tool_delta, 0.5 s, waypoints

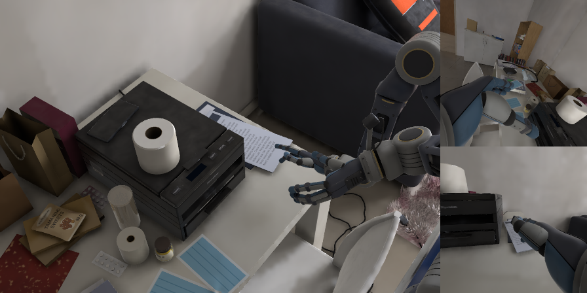R 119 1125 856, -79 58 -20, -38 -21 90, 37, tips 43 73 64, 22 119 84, 4 126 88, -10 88 102. L 128 841 640, -76 39 52, 53 -9 85, 81, tips 13 10 103, 18 -89 104, 3 -89 105, -11 -90 102. Camera 1196, -4 76 65, 100 5 0

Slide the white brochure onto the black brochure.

R463490527500500500501t501500500i500500500r500500500 L457495518500500500500
